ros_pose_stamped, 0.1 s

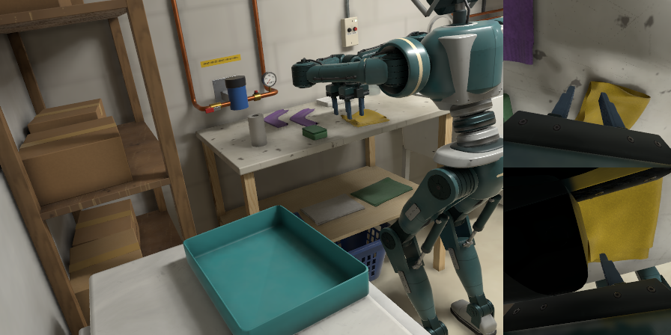R 366 161 929, 0 -3 -100, -5 -100 3, 46. L 469 157 926, 0 -4 -100, -4 -100 4, 46. Base. Camera -939 1079 1390, 88 -30 -38, -37 -92 -14
right_pose: {position: {x: 0.3656, y: 0.1613, z: 0.9291}, orientation: {x: 1.000, y: -0.026, z: -0.002, w: 0.015}}
right_gripper: {position: 0.0461}
left_pose: {position: {x: 0.4695, y: 0.1568, z: 0.9257}, orientation: {x: 1.000, y: -0.022, z: 0.001, w: 0.019}}
left_gripper: {position: 0.0457}
base: {forward: 0.0000, left: 0.0000, turn_left: 0.000}

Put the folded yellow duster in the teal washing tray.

right_pose: {position: {x: 0.3651, y: 0.1537, z: 0.9404}, orientation: {x: 1.000, y: -0.026, z: -0.003, w: 0.000}}
right_gripper: {position: 0.0493}
left_pose: {position: {x: 0.4694, y: 0.1488, z: 0.9372}, orientation: {x: 1.000, y: -0.022, z: 0.001, w: 0.004}}
left_gripper: {position: 0.0493}
